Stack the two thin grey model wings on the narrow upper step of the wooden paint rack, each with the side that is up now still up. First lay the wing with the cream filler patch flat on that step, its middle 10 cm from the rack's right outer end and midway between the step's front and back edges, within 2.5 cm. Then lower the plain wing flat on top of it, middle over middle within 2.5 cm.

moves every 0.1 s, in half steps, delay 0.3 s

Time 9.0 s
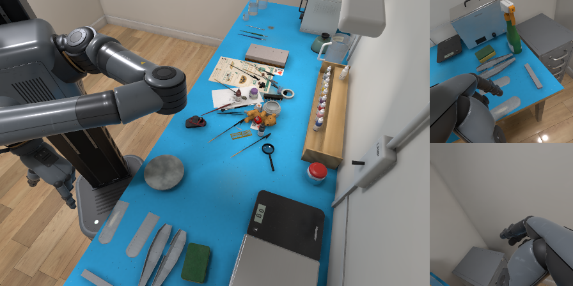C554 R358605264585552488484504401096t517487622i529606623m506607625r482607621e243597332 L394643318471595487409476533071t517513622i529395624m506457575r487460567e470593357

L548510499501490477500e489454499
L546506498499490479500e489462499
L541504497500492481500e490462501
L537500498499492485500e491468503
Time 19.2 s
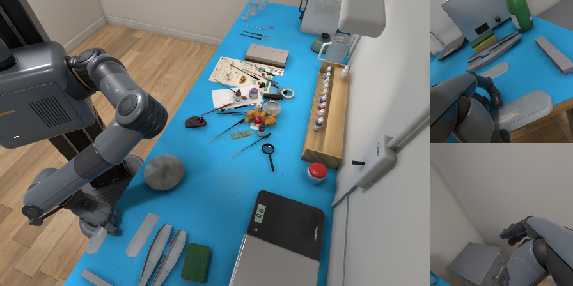C554 R358621264585552488484504401096t517487622i529606623m506607625r482607621e243614332 L409693310497599490403500524021t517479607i526427608m506456571r487459563e456600344

L496504501498500494500
L498504501499500496500
hold
hold
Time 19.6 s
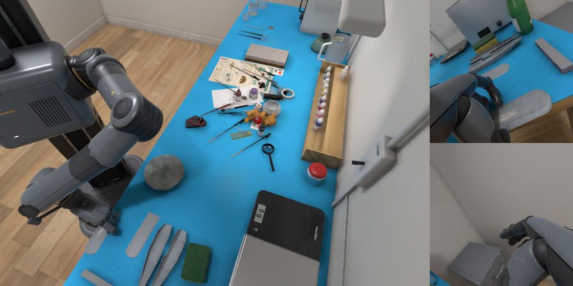C554 R358621264585552488484504401096t517487622i529606623m506607625r482607621e243614332 L408693310502599488403505524021t517479607i526426608m506456571r487459563e453601342

Lt500497500i500504500m500500499
Lm500500497r500500498
L501502502r500500497
L501500502m500500497
L502494499
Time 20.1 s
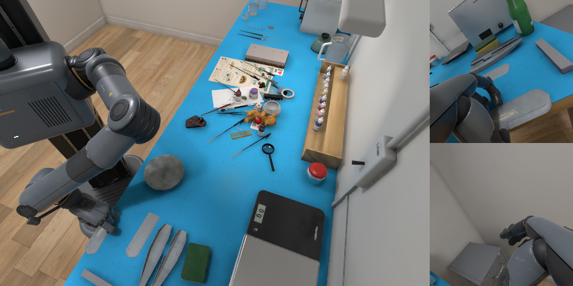C554 R358621264585552488484504401096t517487622i529606623m506607625r482607621e243614332 L408693310504599487403507524021t517479607i526427608m506456571r487459563e452601341

L504488499r500499499
L511482496t501497500i500503499
L519474494i500503499
L524464490t501496499m500500499
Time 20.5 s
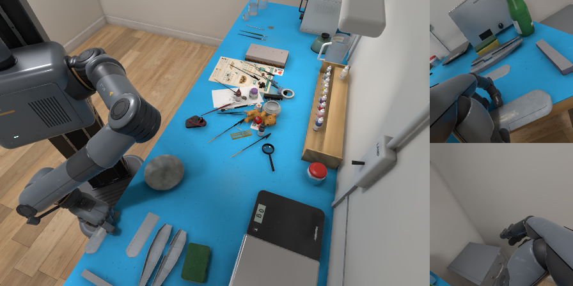C554 R358621264585552488484504401096t517487622i529606623m506607625r482607621e243614332 L408692310504599487403507524019t517478607i526428609m506456567r487459560e452600341

L526458489i500504499
L522466491
hold
L502496499
